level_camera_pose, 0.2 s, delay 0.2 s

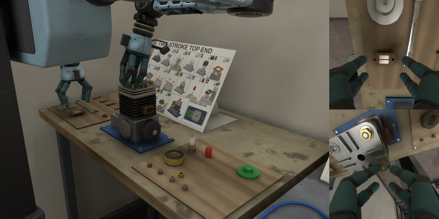R -102 213 832, -29 95 -11, 34 -1 -94, 19, tips 19 -17 131, 19 18 131, -19 17 130, -19 -17 131. L -341 349 1067, 0 100 0, 76 0 65, 64, tips 18 40 131, 19 -40 131, -19 -40 131, -19 40 131. Base. Camera 412, 0 34 94, 100 0 0
R475553458471595489534499406019t500500500i500500500m500500500r500500500 L415587517500600500576500565064t500500500i500500500m500500500r500500500 B500500500

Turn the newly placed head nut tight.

R477553455494595469599500483019t500499500r500501500
